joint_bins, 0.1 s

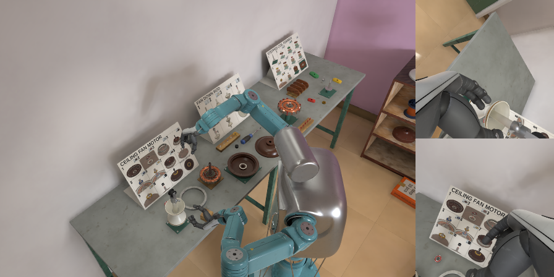R joints 129 31 -94 90 -96 90 -78, 565 -136 378, 12 32 -94, 79 -60 -10, 31, tips 15 15 124, 15 79 125, 7 44 74. L joints 116 40 -121 138 -157 72 73, 507 107 221, 85 -53 0, -25 -39 88, 46, tips 15 -17 124, 24 -77 126, 7 -77 125. Torso joints 304. Base. Camera 292 901 1488, 12 -70 -70, -99 -13 -4

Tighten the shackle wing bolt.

done
